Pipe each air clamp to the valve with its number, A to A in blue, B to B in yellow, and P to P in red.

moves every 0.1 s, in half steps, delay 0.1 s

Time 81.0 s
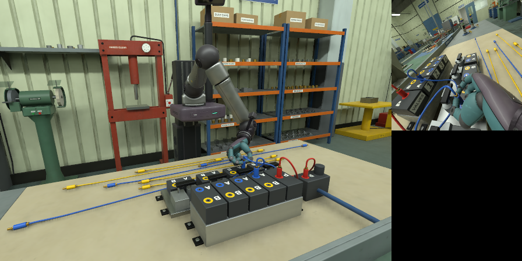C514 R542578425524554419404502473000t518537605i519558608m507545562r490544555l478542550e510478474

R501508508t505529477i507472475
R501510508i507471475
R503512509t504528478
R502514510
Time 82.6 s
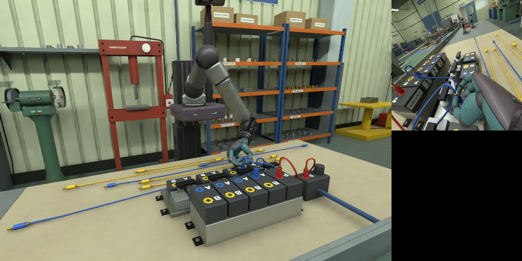C514 R542580426524556421404502473003t520536605i519563609m507545562r490544556l478542550e511479474

R496486501498500502500t498493502m500499506r500498506l501497503
R494476501496500512500t498496501i499500500r500499504l500498504
R494474501493500519500i500499500m500500506r500497504l501498506
R496478499493502517500m500500506r500499504
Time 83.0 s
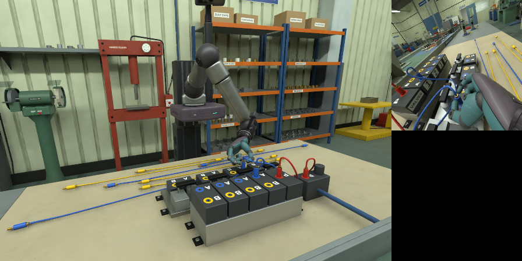C514 R542577426521556420404497473009t518531606i517564608m507544569r490541561l478539555e512477475

R496488499496502512500m500499505r500499504l501500504
Rr500500502l500500502
Rr500500502l500500502
hold
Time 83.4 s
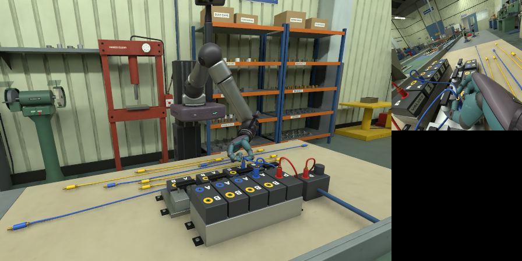C514 R541576426517556419404492474008t518531606i518564608m507543574r490540566l478539560e513477475

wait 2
Rt499505500i500495500m500500501
hold
R498500502t500504500i501495500
Ri500496500
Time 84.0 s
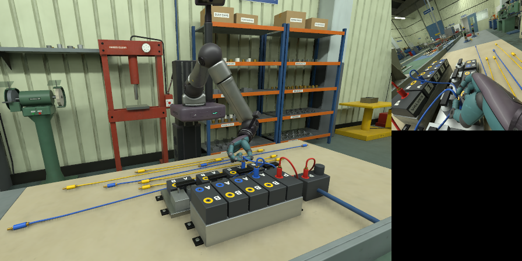C514 R541576426517556419404492474002t517535606i518560608m507543574r490541566l478539560e513477475

Ri500497500
Rt500501500
Rt500499499i501497498
Rt500505497i501494496m500500498r500500498l500500498
Rt501508495i502491494m500500497r500500497l501500497
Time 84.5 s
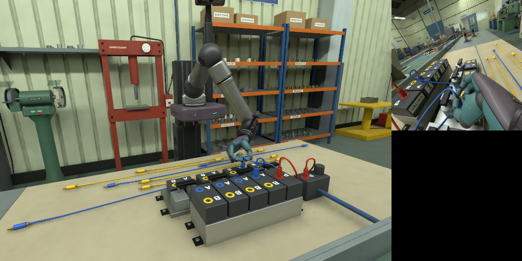C514 R541576426517556419404492474000t518536606i519556607m507543574r490541566l478539560e513477475

Rt501505498i501494498m500500497
R498500502m500500497r500500497l501501497
R498502502t500505498m500500497r500500497
R498508502m500500497l501501498
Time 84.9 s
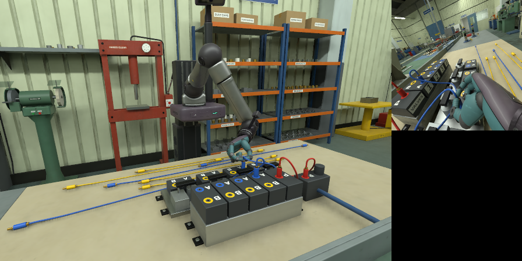C514 R541576426517555419404492474000t518536606i519555608m507543570r490541561l479540555e513477475

R500514502t500504498i501496498m500500497r500500497l500500498
R500522502t500503499m500500497l500500498
R502528502t499502500i500497499m500500497r500501498
R502532502t499501500m500501498l500501499
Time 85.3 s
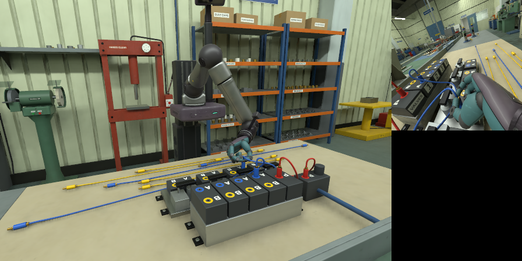C514 R541577426517555418404491474000t520536605i519555607m507543566r490541559l479540553e514479475

R502536502m500501500r499501500l500501500
R501540504t498503499i500496499
R503534507t498504499i500495499m500500499r500501499l500501500
R503534507t498506498i501493498l500501499
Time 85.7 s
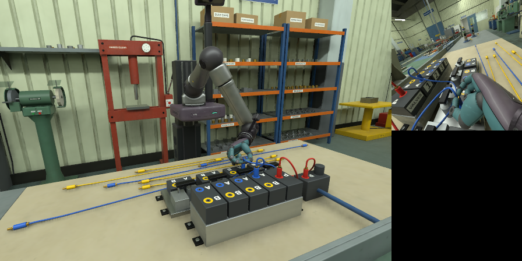C514 R541578425517554418404491474000t520536604i519555606m507544566r490542558l478541553e515481474

Rt499509497i502491497m500501498r500501498
Rt499510497i502490497l500500499
Rt498510496i501489496m500501499l500500499
Rt497510496i499488496m500500499r500501499
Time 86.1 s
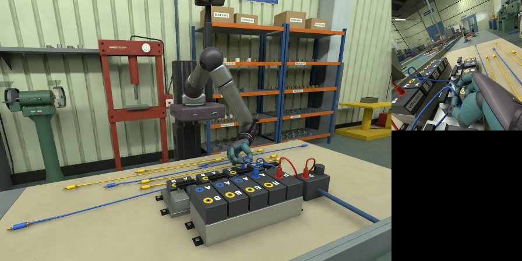C514 R541579426517554418404491474000t522538604i522556606m507545564r490542557l478542552e515481474

R499522504t497508497i499489496m500499500
R499512508t498502500i500497500m500499504r500500503l501498502
R499504508t497494503i499506502m500499508r500497505l501497504
R497498508t497492502i498509502m499499509r500497509l500498504
